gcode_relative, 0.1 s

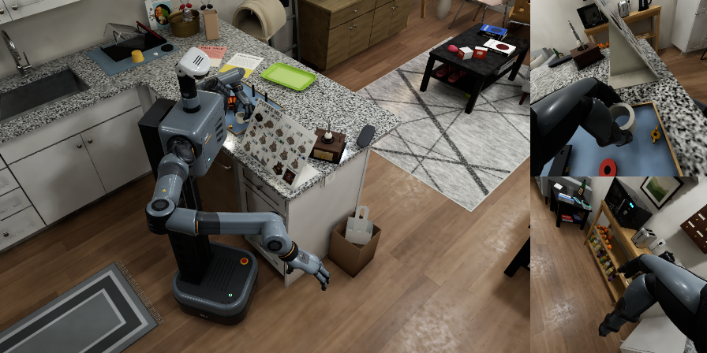R 627 -446 314, 0 0 -100, 100 7 0, 96, tips 16 -13 122, 29 106 123, 6 107 124, -18 107 121. L 7 583 74, -10 -34 -93, -96 27 0, 50, tips 16 -10 123, 26 -76 125, 6 -77 124, -13 -42 57. Base. Camera 739 -1152 1494, -23 66 -71, 95 30 -2

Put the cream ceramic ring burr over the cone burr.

T2 G91 G1 X17.8 Y4.5 Z14.6 A-0.1 B-0.2 C0.5 S34.9
